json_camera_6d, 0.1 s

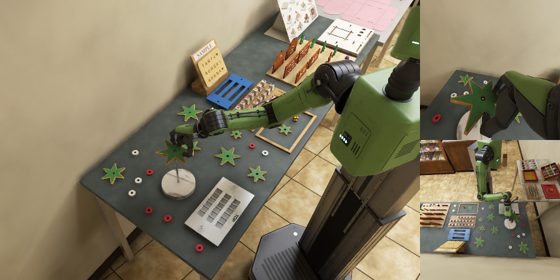R -114 39 1214, -27 78 56, -65 -58 49, 31, tips 17 15 111, 16 78 110, 6 45 63, -11 43 56. Base. Camera 1159, 1 -65 -76
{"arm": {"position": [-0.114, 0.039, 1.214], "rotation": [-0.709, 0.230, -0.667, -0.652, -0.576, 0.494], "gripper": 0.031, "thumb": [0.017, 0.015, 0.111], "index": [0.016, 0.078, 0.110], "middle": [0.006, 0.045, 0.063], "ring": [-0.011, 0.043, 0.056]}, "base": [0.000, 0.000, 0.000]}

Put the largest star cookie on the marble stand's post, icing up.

{"arm": {"position": [-0.115, 0.052, 1.230], "rotation": [-0.691, 0.245, -0.680, -0.674, -0.560, 0.482], "gripper": 0.016, "thumb": [0.018, 0.035, 0.107], "index": [0.018, 0.060, 0.104], "middle": [0.006, 0.045, 0.063], "ring": [-0.011, 0.043, 0.056]}, "base": [0.000, 0.000, 0.000]}
